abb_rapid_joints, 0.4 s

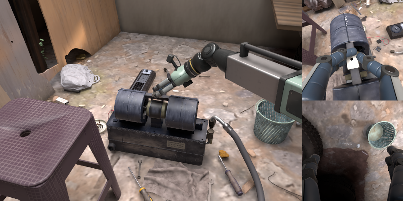R joints -25 100 255 0 -100 -65, 655 107 410, 0 0 -100, 0 100 0, 126, tips 0 -75 146, 12 74 147, -12 74 147. L joints 43 82 163 -43 -56 137, 466 741 292, -4 73 -68, 95 -18 -25, 7, tips 0 16 145, 12 0 144, -12 -17 147. Torso joints 30. Camera -313 536 857, 77 23 -60, 27 -96 -1
T_ROB_R: MoveAbsJ [-24.6,99.8,254.6,0.0,-99.8,-65.4], vmax, fine, tool0;
T_ROB_R: g_MoveTo 126.1;
T_ROB_R: Set_thumb [0.0,-74.9,145.6];
T_ROB_R: Set_index [11.5,73.6,146.7];
T_ROB_R: Set_middle [-11.5,73.6,146.7];
T_ROB_L: MoveAbsJ [42.7,82.1,163.3,-42.7,-56.0,136.7], vmax, fine, tool0;
T_ROB_L: g_MoveTo 7.2;
T_ROB_L: Set_thumb [0.0,15.9,145.1];
T_ROB_L: Set_index [11.5,-0.1,143.8];
T_ROB_L: Set_middle [-11.5,-16.6,146.7];
Set_torso [29.7];

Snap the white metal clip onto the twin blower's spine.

T_ROB_L: MoveAbsJ [42.7,82.9,161.0,-42.3,-56.6,136.1], vmax, fine, tool0;
T_ROB_L: g_MoveTo 0.0;
T_ROB_L: Set_thumb [0.0,10.2,143.1];
T_ROB_L: Set_index [11.5,-0.2,143.8];
T_ROB_L: Set_middle [-11.5,-6.2,143.4];
